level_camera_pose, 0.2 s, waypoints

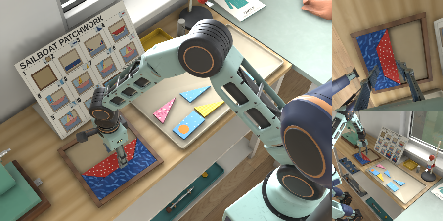R -169 1123 589, 0 100 0, -62 0 78, 61. Base. Camera 1177, -1 83 56, 100 1 0
R458781397500600500438500578061 B500500500

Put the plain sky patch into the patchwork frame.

R465778405500600500438500578061 B499500500
